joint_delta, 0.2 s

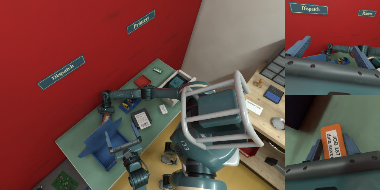R joints 55 15 -39 25 -96 78 -98, 594 -165 18, 0 67 -75, 100 -2 -1, 56. L joints 36 23 -17 140 -122 66 1, 400 25 448, 52 -85 -7, -85 -51 -14, 110. Torso joints 500. Base. Camera 272 255 1141, 7 -52 -85, -99 -13 0

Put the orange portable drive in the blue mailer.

R501500500500500501501495 B500500500
